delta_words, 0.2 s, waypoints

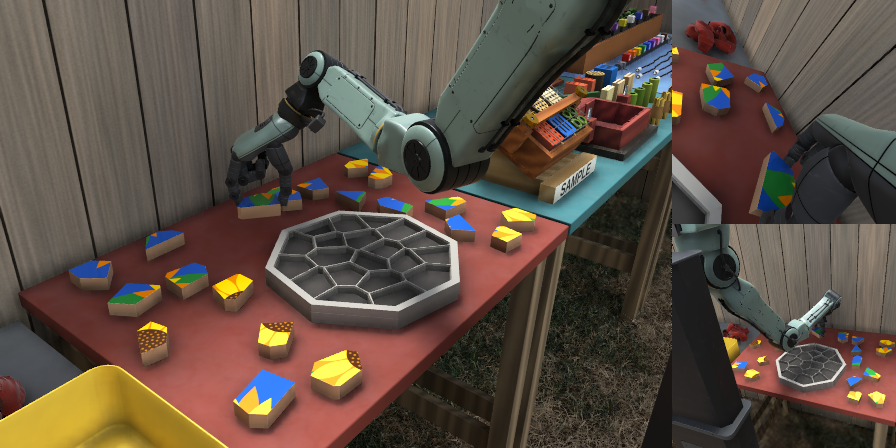R -146 525 1098, 0 100 0, -100 0 -3, 42, tips 19 13 149, 19 95 150, 8 53 76, -13 51 68. Base. Camera 606, 0 47 88, 100 0 0

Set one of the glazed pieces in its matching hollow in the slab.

R right 25 up 5 near 32 cw 36 close 14t501520498i502481497m500501500r500501500
